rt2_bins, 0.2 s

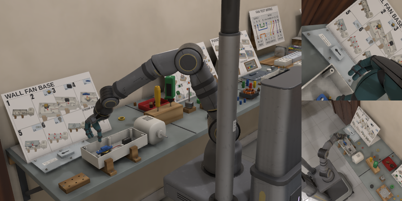R 479 252 111, 0 -3 -100, 100 8 -1, 46, tips 13 10 104, 18 69 105, 4 68 105. Base. Camera -542 859 703, 70 -62 -36, -68 -73 -5

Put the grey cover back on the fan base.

0 157 144 127 131 129 125 94 128 128 128 128 128 128 128 128 128 128 128 128
